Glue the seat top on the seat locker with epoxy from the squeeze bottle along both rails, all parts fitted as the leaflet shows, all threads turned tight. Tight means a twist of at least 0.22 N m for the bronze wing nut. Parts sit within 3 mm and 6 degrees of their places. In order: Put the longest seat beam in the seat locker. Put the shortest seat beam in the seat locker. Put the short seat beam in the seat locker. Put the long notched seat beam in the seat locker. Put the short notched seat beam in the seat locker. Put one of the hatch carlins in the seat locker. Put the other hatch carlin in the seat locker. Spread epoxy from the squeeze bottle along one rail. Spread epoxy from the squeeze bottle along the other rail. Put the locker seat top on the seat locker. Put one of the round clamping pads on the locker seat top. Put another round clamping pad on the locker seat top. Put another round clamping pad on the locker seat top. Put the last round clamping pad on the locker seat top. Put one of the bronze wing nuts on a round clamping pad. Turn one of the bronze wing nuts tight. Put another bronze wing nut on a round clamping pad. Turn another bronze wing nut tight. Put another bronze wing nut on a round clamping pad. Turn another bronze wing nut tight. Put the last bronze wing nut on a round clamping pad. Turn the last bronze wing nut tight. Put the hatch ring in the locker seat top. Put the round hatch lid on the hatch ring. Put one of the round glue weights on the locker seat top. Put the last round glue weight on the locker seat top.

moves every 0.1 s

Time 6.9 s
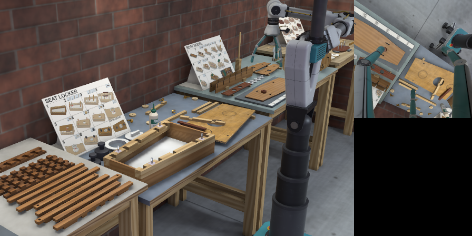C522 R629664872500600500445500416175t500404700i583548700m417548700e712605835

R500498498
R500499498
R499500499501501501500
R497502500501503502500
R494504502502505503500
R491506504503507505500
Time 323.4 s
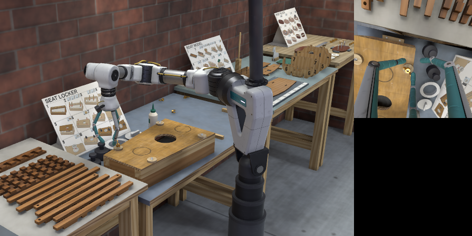C522 R433705694499600500433499574046t500470699i526515699m475515700e466654773

R519512500500429500500e507503512
R513510504500467500500e507501512
R507506508500513500500
R502503509500550500500
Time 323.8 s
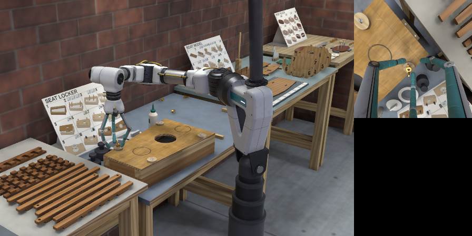C522 R437709695499600500406499535046t500470699i526515699m475515700e468655776

R502501508500569500500
R503500506500576500500
R504499503500578500500m497498500
R502499500500579500500m496498500
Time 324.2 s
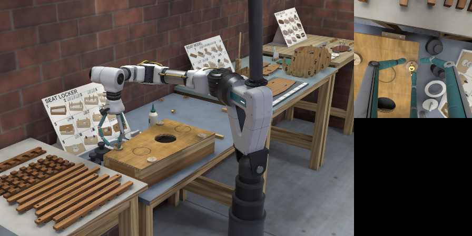C522 R437709697499600500455499589045t500470699i526515699m478517699e469656778

R500499498500580500500m495497500e500500500
R497499497500580500500
R494498498500580500500m494496500
R491498501500579501500m495495500
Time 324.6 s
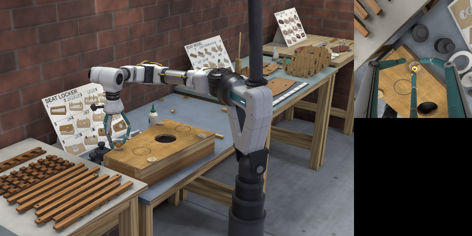C522 R436709697500600501537499593047t500470699i526515699m475518699e468656777

R489498505500579501500m496494500
R490498511500579501500
R492499516500580500500m499494500
R497499521500580500500m501494499e511498516
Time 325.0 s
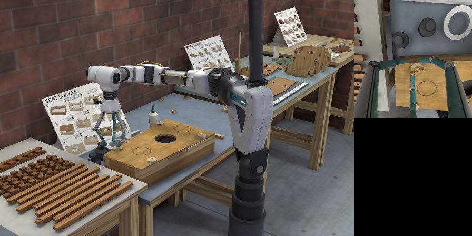C522 R433709700500600500593500536049t500470699i526515699m470516700e469656778

R504499524500580500500e515497521
R512499524500580500500m504495499e518496524
R520498522500579500500m505496499
R527499516500579500500m506496499
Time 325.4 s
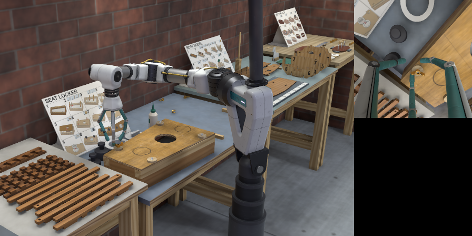C522 R435709707501600500589499454049t500470699i526515699m470514700e474655784

R532499509501579500500m507497499
R535499499501579500500m508497499
R535499491500576499500m509498499
R526498490500556499500m509499499
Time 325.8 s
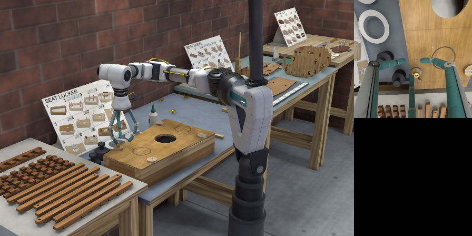C522 R444709708500600500526500403048t500470699i526515699m471512700e477655789

R516498493500534499500m509500499
hold
Rm507501499
Rm506502499
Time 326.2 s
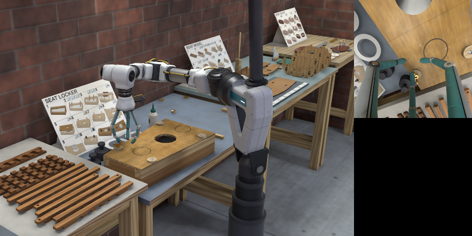C522 R448709707501600500497500400045t500470699i526515699m475512700e477656788

hold
Rm505502499
R501498500500493500500m504502499
R497494505500472501500
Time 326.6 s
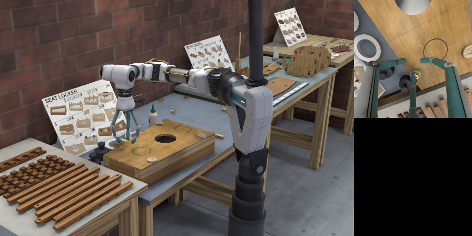C522 R448709707501600500497500400045t500470699i526515699m477513699e477656788

R492491509500449501500m503502499e506494508
R486487512500432501500
R482486509500424501500m501503500
R477488499500422500500m499502500
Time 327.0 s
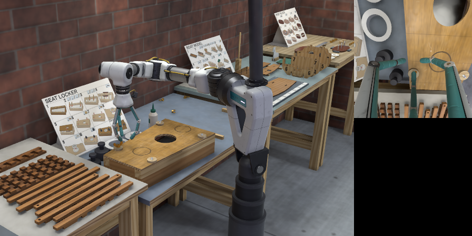C522 R444706710500600500554500416044t500470699i526515699m479515698e477654789

R476491489500421500500m496500501
R480495479500421500500m496499501
R486497472500420501500
R494498469500420501500e483500477
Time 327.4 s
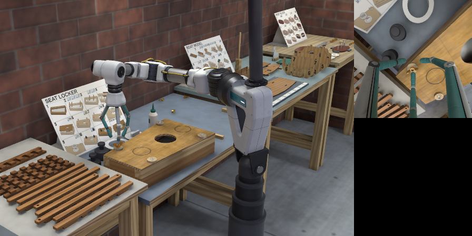C522 R437705705501600500599499483046t500470699i526515699m475515699e472655783

R501498468500421501500m499500500
R508498469500421501500
R514498472500421500500
R520499478500421500500
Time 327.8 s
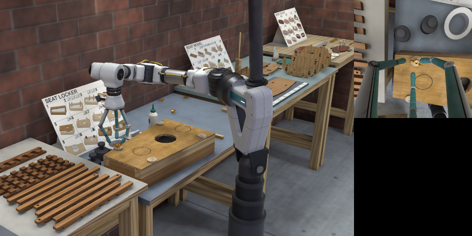C522 R438704696500600500578499562046t500470699i526515699m475515699e468655776

R524499484500421500500
R526499491499421500500
R524499498499421500500
R518499507500421500500e508498513
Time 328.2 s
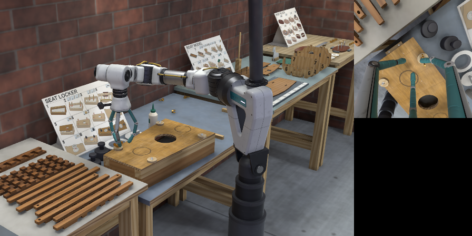C522 R445705692500600500507500600046t500470699i526515699m474515699e467656774

R511501513500421500500
R504505516500421500500
R499509518500420499500
R495512517500420499500
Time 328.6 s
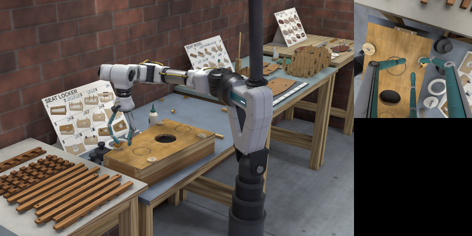C522 R447706697500600500430500572046t500470699i526515699m474515699e470655779

R492512514500434500500
R491509505500476500500
R491505498500521500500e500501500
R492502494500555500500e497500495
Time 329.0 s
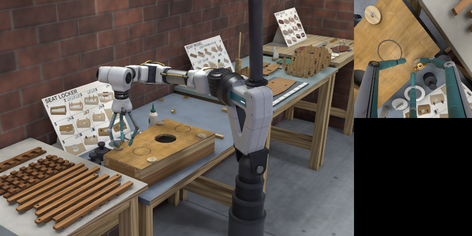C522 R444709700500600500407500537046t500470699i526515699m474515699e471657781

R494500495500571500500e498499497
R496499498500577501500
R498499500500579501500
R501499500500579500500i498503501
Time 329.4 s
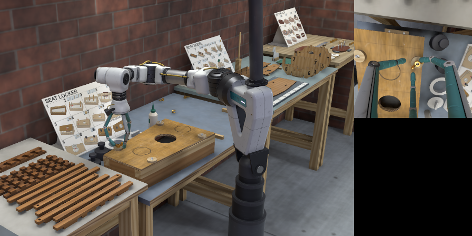C522 R442710699500600500458500591046t500470699i527512699m474515699e470656780

R504499499500580500500i498504501
R506499496500580500500
R507499492501580500500i497505500
R505499488500579499500i497506500e495500492
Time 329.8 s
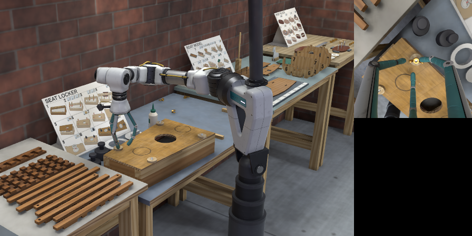C522 R443710698500600500540500592047t500470699i527512700m474515699e470657780

R501499485500579499500i496506500
R496499483500579500500i495505499
R491499483500579500500i494504499
R484499485500579500500
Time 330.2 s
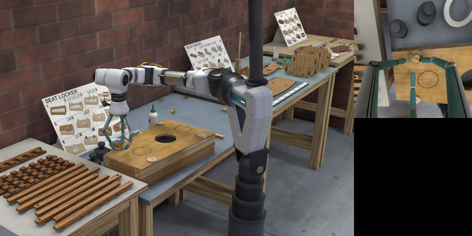C522 R442710693500600500595500532049t500470699i528517700m474515699e468657776

R478499491500580500500i494501499
R475499498500580500500i494499499
R474499506500580500500i494498499
R475499515500579500500i494496499e504498507
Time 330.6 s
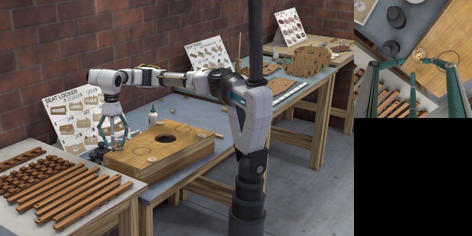C522 R434710692500600500587499451049t500470699i527519700m474515699e466658772

R479499523500579500500
R486499530500579500500i493495498
R493497530500566501500i494494498
R495493516500524501500i494493498
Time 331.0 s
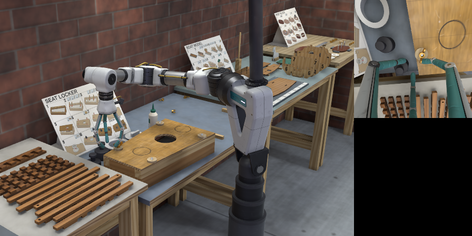C522 R429710700500600499523499403047t500470699i525519700m474515699e468658777

R497489499501479501500
R498486485501444500500i496493499
R504486478501428500500i499493499
R514487479500423500500i501495500
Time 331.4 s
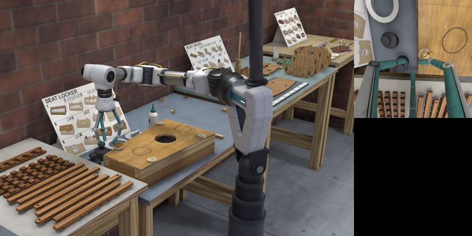C522 R428707698500600500554500416042t500470699i521512698m474515699e467657775

R524490483500422500500i503501501
R530494491500421500500i504504501e502497504
R532497499500421500500e507497513
R532498508500421500500
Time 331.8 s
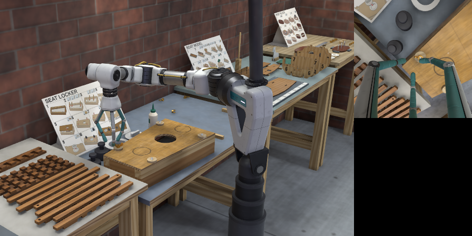C522 R435705694500600500599500483045t500470699i524514699m474515699e466656774

R529498515500421500500
R524498521500421500500
R518499524500421500500
R511499526500421500500
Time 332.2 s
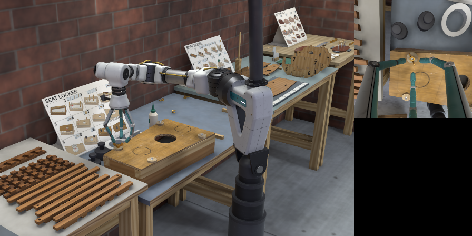C522 R443705700500600500579500562046t500470699i525514699m474515699e471655781

R505499526500420500500
R497499524500420500500
R492499520500420500500e512496514
R487499510501421500500e504497505
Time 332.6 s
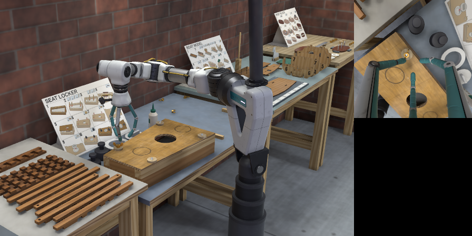C522 R443705708500600500506500600046t500470699i525514699m474515699e475655787

R485501502501421500500e499498499
R485505493500421500500
R487509488500420500500
R490512485500421500500
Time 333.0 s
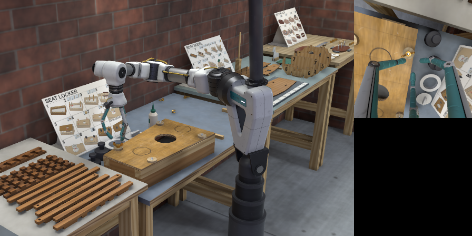C522 R438706707500600500430500572046t500470699i525514699m474515699e474655785

R494512484500433501500
R500509486500471501500
R506505489500511501500
R507502491500542500500
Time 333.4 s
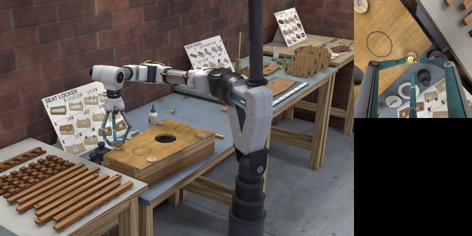C522 R436710703500600500406500533045t500471699i525514699m474515699e472657782

R505500492500556500500
R500500494500561500500e498500497
R497499497500563500500e499499499
R495499502500564500500t500498501
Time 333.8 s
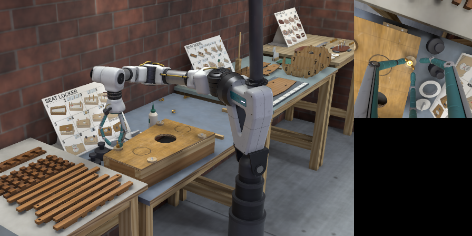C522 R437710702500600500441500581045t500471699i525514699m474515699e471657781

R496499507500564500500
R499499512500564500500
R502499514500558501500t500501500
R503499511500541501500
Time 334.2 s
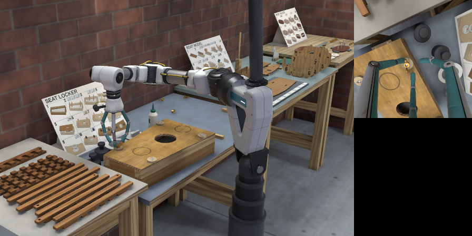C522 R436710704501600500504500600047t500468700i525514699m474515699e472657783

hold
R502499503501510500500t500503499
R501499501t500504499
hold
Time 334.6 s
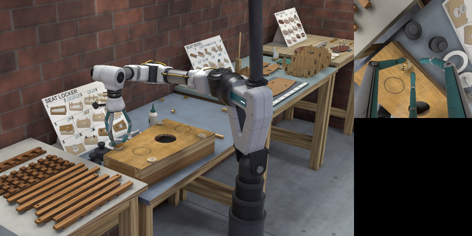C522 R437710706500600500524500597047t500469700i525514699m474515699e473657784

Rt500504499
R501499500500500500500
R502499501500502500500
R503499502500508500500t500504499
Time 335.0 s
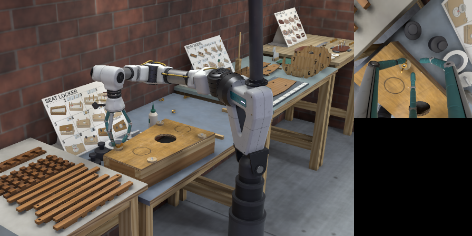C522 R436710706500600500524500597046t500470699i525514699m474515699e473657784

R504499504500515500500t500504500
R505499504500520500500
R506499504500522501500
R507499503500523500500
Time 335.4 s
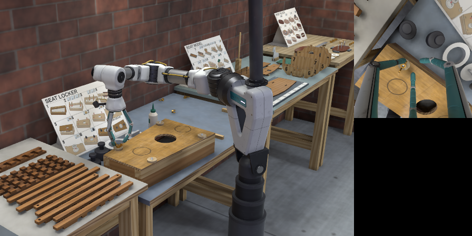C522 R437710707500600500541500591046t500471700i525514699m474515699e474657785

R508499502500523500500
R508499501500523500500
R508499500500523500500
R509499500500523500500t500503499
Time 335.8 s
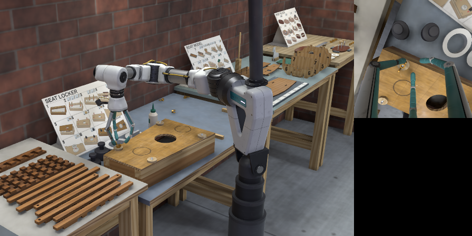C522 R439710708500600500562500579046t500471700i525514699m474515699e475657786

R509499499500523500500
R509499499500524500500e503497504
R509498498500525500500
R509498497500527500500
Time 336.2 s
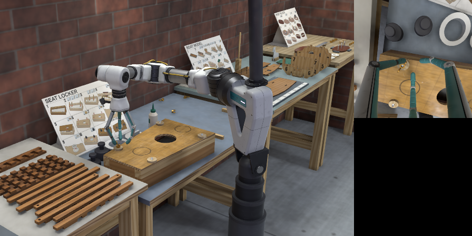C522 R441710707500600500579500561046t500470700i525514699m474515699e476657787

R509499497500528500500t500504499
R509499496500529500500
R509499495500529500500
R509499495500530500500
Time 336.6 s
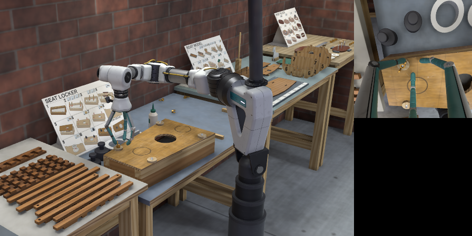C522 R443710706500600500594500534046t500469700i525514699m474515699e476657787

R509499494500529499500t500505499
R508499494501529499500t500506499
R508498493501529499500
R507499493501529500500
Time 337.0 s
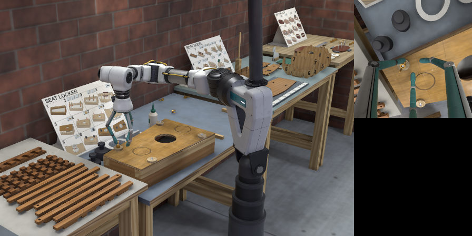C522 R445710705500600500600500504047t500469700i525514699m474515699e475657786

R507499492500529500500t500507499
R502498500500500500500t500508499
hold
Rt500509498
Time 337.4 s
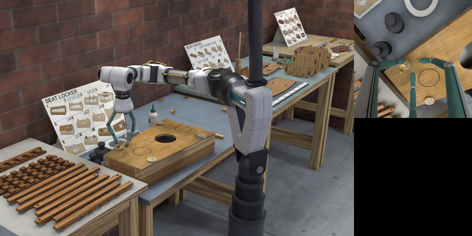C522 R445710704500600500600500491046t500469700i525514699m474515699e474658785

Rt500508498
Rt500508498
hold
hold
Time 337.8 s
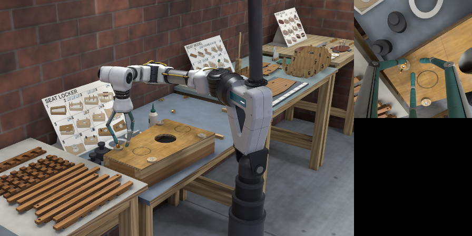C522 R445710704500600500600500496046t500471699i525514699m474515699e474658785

R504498498500503500500
R505498496500509500500
R506498494500515500500
R507499492500519500500
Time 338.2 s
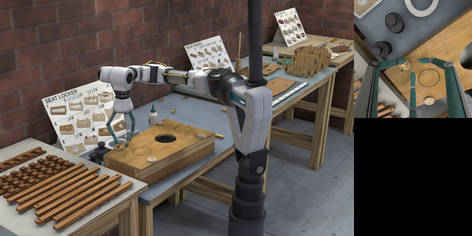C522 R445710703500600500599500486046t500470700i525514699m474515699e474658785

R508498492500521500500
R508498492500518500500
R509498493t500510498
R510499494t500511498
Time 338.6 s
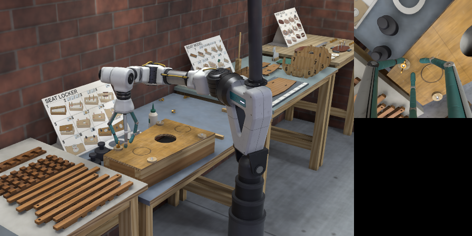C522 R446710702499600500595501468048t500466700i525514699m474515699e473658784

R511499495500502499500t500513498
R512498495t500514498
R512498495t500516497
R512499495t500518496
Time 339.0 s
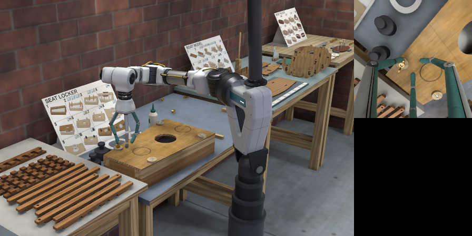C522 R448710701499600500594501466050t500463701i525514699m474515699e473658783

R513499494t500520496
R513499494t500522496
R514499494t500524495
R514499493t500526495
